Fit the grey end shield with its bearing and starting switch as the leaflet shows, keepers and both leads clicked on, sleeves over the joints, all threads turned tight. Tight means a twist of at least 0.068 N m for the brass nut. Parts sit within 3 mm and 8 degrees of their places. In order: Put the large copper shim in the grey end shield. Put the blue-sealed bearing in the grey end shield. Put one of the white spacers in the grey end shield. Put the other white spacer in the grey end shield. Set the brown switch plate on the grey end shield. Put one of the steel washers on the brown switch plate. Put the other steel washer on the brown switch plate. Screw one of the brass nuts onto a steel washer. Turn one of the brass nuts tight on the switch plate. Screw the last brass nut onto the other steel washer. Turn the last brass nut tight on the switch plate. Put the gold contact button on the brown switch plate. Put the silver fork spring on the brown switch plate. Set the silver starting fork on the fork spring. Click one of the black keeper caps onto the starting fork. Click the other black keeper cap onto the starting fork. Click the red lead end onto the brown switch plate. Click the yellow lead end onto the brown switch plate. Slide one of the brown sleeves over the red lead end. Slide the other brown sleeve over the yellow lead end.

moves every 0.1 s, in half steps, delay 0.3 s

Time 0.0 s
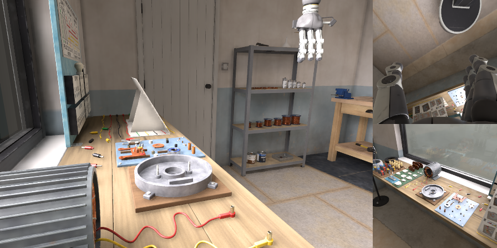C513 R630482510500600500476500403152t500408676i530590678m500590678r470590678e688379438

hold
Ri500503499r500503499
Ri500513494r500513494
Ri500520490r500520490
Ri500528482r500528482
Ri500522485r500522485
Ri500515489r500515489
Ri500507494r500507494
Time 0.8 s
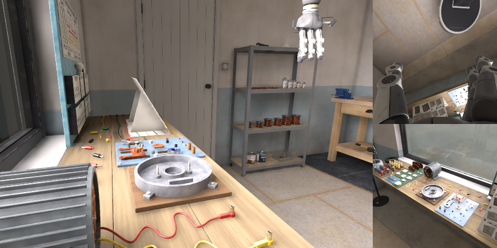C513 R630482510500600500476500403152t500407676i530614666m500590678r470614666e688379438

hold
Rt500501500m500499500
R490508492500506500500t500509500m500491500
R473518477500514500500t500512500m500488500
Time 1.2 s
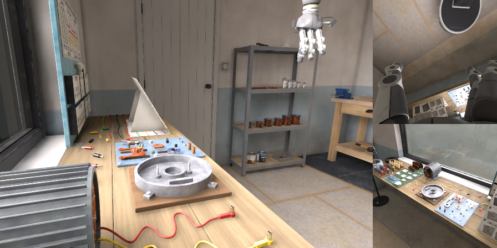C513 R630482510500600500476500403152t500407676i530621660m500590678r470621660e688379438

R452532460500530500500t500511500m500489500
R436546447500546500500t500509499m500490499
R429552441500556500500t500508499m500489499
R433548444500560500500t500507500m500489500
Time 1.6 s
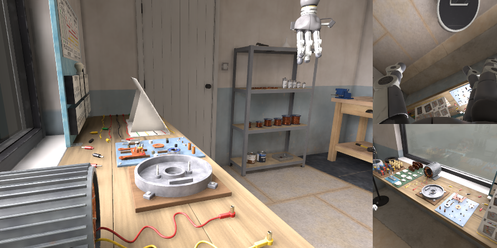C513 R624486506500600500464500407137t500418676i530620661m500578679r470620661e686379439

R436544447501562502500t500506500m500488500
R438544447501564502500t500507500m500488500
R439542449501566502500t500508500m500488500
R441542451501568502500t500508500m500488500
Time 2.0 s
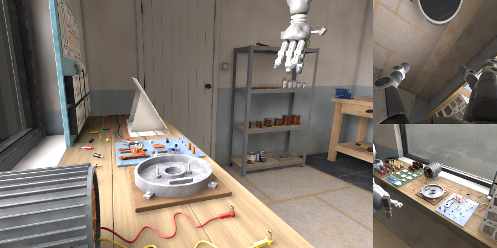C513 R607499492501600500422501437113t500427676i530620661m500563678r470620661e679381442

R442540452499568503500t500509500m500488499
R443540451499568503500t500509500m500488494
R443540451501568502500t500509499m500488488e456518513
R441542451500570500500t500510500m500487484e450520512
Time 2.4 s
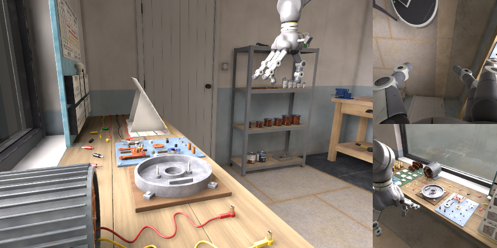C513 R594508481500600500401500485090t500436676i530620661m500549677r470620661e669384445

R438542450499572503500t500510500m500496493
R437544449501572502500t500510499m500496493
R437544446501572502500t500511493
R433548444501572502500t500512488
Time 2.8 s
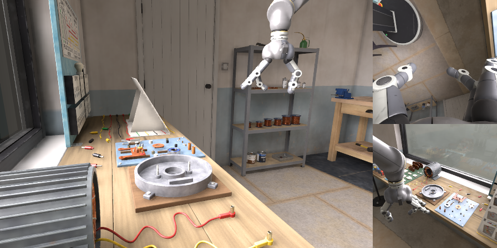C513 R583517471501600500406501533067t500445676i530620661m500535663r470620661e658388447

R426552439501572502500t500512484
R423554436501570502500t500511492i500504496m500495499r500504496
R423554436501562502500t500500498i500505496m500500501r500505496
R427550438499552503500t500500497m500501500
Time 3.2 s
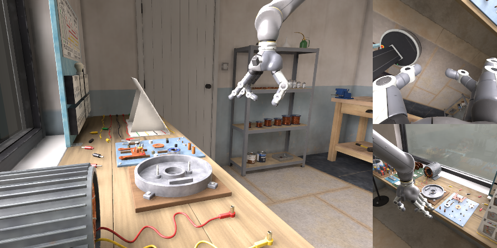C513 R565529457501600500444501583049t500462663i530620661m500533660r470620661e641395444

R443540451499532503500t500500496
R461528466501514502500t500502500i500502498m500495498r500502498e467528491
R476516482t500505502i500498502m500487495r500498502e482516498
R487508492t500500499i500502498m500501500r500502498
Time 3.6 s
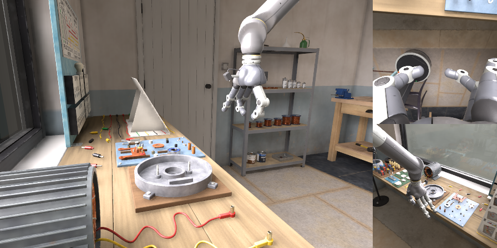C513 R551539445501600500473501596046t500464658i530623659m500533660r470623659e625404438

R495502496499500503500i500504496r500504496
Rt500498498i500504496m500508503r500504496
Ri500502498r500502498
R501500502
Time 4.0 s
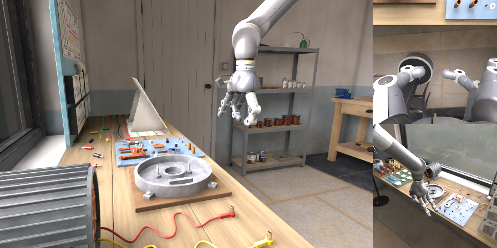C513 R548541442500600500475500597043t500465658i530623658m500531659r470623658e622407438

hold
hold
B503500500
B512500500
B523500500
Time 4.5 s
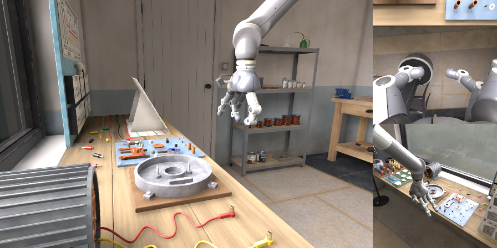C513 R548541443500600500475500597045t500464658i530625657m500533660r470625657e623407438

B534500501
B544500501
B552500501
B558500501
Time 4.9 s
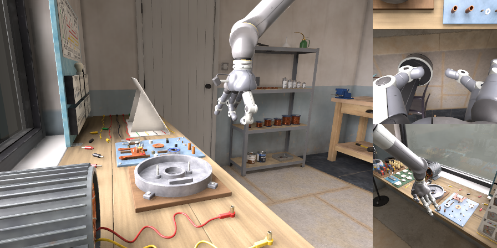C513 R539541445500600500474500597046t500464658i530625657m500533660r470625657e614407440

B562500501
B564500501
B564500501
B562500500
